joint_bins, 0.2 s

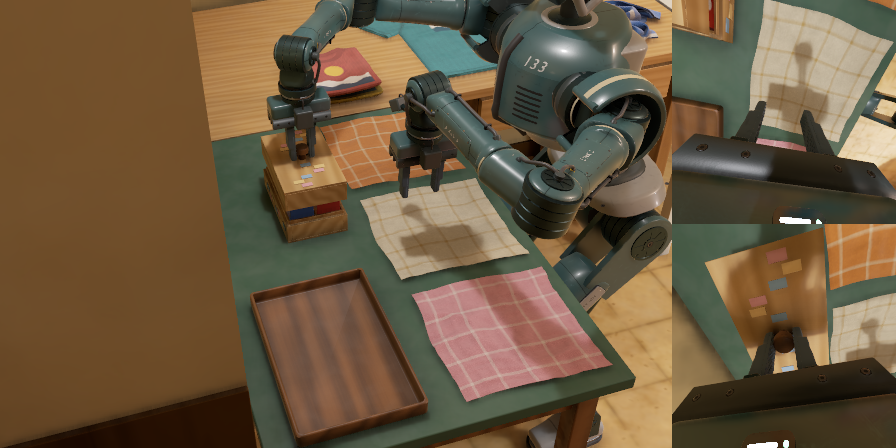R joints 100 15 -89 70 -82 96 -35, 537 -53 136, 0 1 -100, -100 0 0, 25. L joints 100 43 -85 122 102 -91 -10, 360 117 129, 1 -8 -100, -100 0 -1, 49. Torso joints 263. Base. Camera 834 1271 1062, -20 -75 -63, -96 29 -3

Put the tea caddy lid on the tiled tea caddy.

126 128 127 129 127 127 129 43 128 128 128 128 128 128 128 114 128 128 128 128
